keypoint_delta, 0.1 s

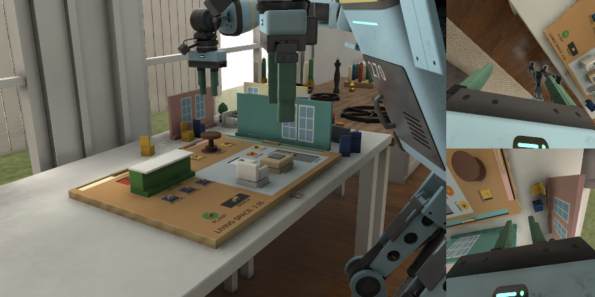R -50 236 1350, 1 100 0, -81 0 59, 32. L 74 124 601, 0 100 -1, 0 1 100, 110. Base. Camera 393, -1 30 95, 100 3 0

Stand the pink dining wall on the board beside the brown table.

R476493545499500500499500500 L500500500 B500500500
